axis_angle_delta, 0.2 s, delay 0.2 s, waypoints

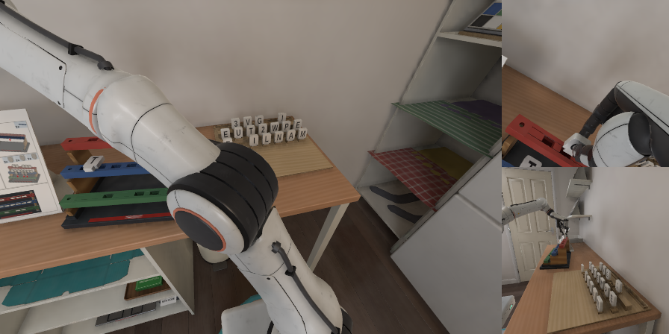R 583 420 241, 11 -1 -99, 98 -14 11, 0, tips 21 52 176, 23 81 178, 10 63 91, -14 60 82, -31 59 74. Base. Camera 23 138 498, 73 -18 -66, -23 -97 0

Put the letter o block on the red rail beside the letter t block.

position: -0.2 0.2 -1.0; rotation: 0.17 0.99 0.00 1.4; gripper: 0.0; thumb: 0.1 0.6 -0.2; index: 0.1 -0.5 -0.1; middle: 0.0 0.0 0.0; ring: 0.0 0.0 0.0; little: 0.1 0.0 0.0
base: 0.1 0.0 -0.1
